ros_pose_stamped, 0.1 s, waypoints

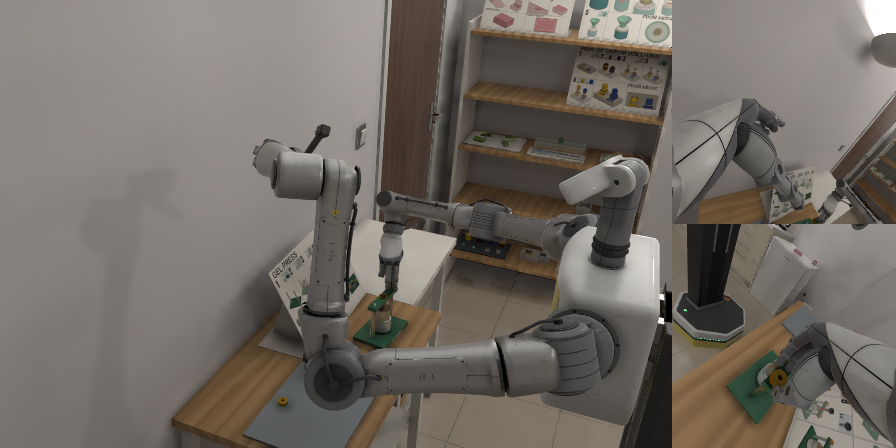R 629 -518 159, 0 1 -100, -20 98 1, 32, tips 15 27 134, 26 75 135, 7 75 135, -11 43 71. L 650 109 768, -4 -89 -45, -98 13 -16, 104, tips 9 10 133, 25 -112 135, 7 -113 135, -11 -113 131. Base. Camera 101 1242 1252, 34 -83 -44, -92 -39 3
right_pose: {position: {x: 0.6287, y: -0.5176, z: 0.1586}, orientation: {x: -0.098, y: 0.995, z: 0.003, w: 0.002}}
right_gripper: {position: 0.0321}
right_thumb: {thumb_x: 0.0146, thumb_y: 0.0265, thumb_z: 0.1340}
right_index: {index_x: 0.0260, index_y: 0.0750, index_z: 0.1353}
right_middle: {middle_x: 0.0070, middle_y: 0.0748, middle_z: 0.1349}
right_ring: {ring_x: -0.0106, ring_y: 0.0433, ring_z: 0.0715}
left_pose: {position: {x: 0.6503, y: 0.1086, z: 0.7678}, orientation: {x: 0.531, y: -0.666, z: 0.393, w: 0.346}}
left_gripper: {position: 0.1037}
left_thumb: {thumb_x: 0.0088, thumb_y: 0.0099, thumb_z: 0.1331}
left_index: {index_x: 0.0249, index_y: -0.1125, index_z: 0.1348}
left_middle: {middle_x: 0.0065, middle_y: -0.1126, middle_z: 0.1353}
left_ring: {ring_x: -0.0114, ring_y: -0.1133, ring_z: 0.1313}
base: {forward: 0.0000, left: 0.0000, turn_left: 0.000}

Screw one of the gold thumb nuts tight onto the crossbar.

right_pose: {position: {x: 0.6277, y: -0.5177, z: 0.1579}, orientation: {x: -0.098, y: 0.995, z: 0.002, w: -0.001}}
right_gripper: {position: 0.0317}
right_thumb: {thumb_x: 0.0143, thumb_y: 0.0265, thumb_z: 0.1340}
right_middle: {middle_x: 0.0070, middle_y: 0.0741, middle_z: 0.1348}
right_ring: {ring_x: -0.0106, ring_y: 0.0431, ring_z: 0.0708}
left_pose: {position: {x: 0.6507, y: 0.1089, z: 0.7678}, orientation: {x: 0.531, y: -0.666, z: 0.394, w: 0.347}}
